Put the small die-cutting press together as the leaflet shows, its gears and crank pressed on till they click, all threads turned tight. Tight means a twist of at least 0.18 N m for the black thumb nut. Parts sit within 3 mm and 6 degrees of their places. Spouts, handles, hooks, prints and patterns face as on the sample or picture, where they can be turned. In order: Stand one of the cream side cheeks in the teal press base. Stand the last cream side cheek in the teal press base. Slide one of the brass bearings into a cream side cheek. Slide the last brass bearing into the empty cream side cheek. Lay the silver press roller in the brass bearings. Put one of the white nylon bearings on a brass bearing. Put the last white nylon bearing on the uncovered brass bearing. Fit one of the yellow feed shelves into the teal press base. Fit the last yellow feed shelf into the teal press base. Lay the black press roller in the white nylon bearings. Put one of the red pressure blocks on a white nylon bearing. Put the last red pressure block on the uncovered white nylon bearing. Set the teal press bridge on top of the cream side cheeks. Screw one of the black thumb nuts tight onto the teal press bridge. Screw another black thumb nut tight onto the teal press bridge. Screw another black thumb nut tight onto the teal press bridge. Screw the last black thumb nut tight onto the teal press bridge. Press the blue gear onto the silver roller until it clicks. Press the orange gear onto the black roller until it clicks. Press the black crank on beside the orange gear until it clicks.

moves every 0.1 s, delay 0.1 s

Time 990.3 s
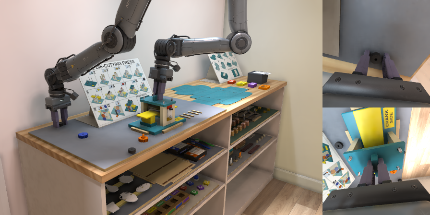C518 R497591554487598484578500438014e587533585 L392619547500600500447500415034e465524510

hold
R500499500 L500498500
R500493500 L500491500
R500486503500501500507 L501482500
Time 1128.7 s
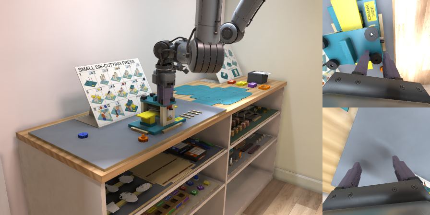C518 R513611644500600496504496400079e582523599 L504592539500600500560500420036e533533462

L500500500499448500500e494500502
L500500499499448500500e497499499
L500500499500448500500e501500499
L501500500500447500500e501501500
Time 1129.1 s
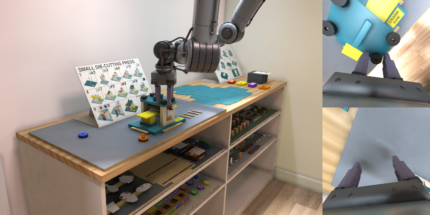C518 R513611644500600496504496400079e582523599 L504592539500600500597500477036e531533464

L500500501500447500500e499500501
L499500500500459500500
L500500500500480500500
hold
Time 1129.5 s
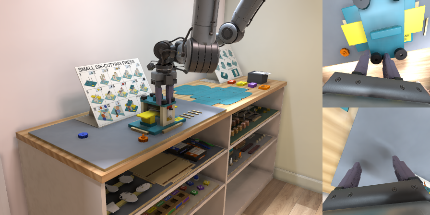C518 R513611645500600496504496400079e582523599 L504592539500600500588500548036e530533464

hold
hold
L500500500500501500464
hold
hold
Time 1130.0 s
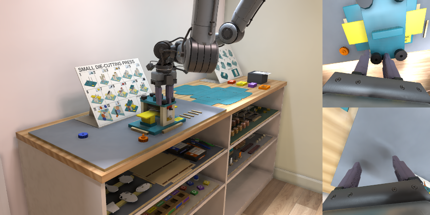C518 R513611644500600496504496400079e582523599 L504592539500600500586500552036e530533464

hold
hold
hold
hold
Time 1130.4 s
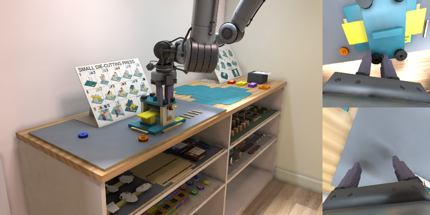C518 R513611644500600496504496400079e582523599 L504592539500600500586500551026e530533464

hold
L500500500500512500500
L500500500500533500500
L500500500500548500500
L500500500500553500500
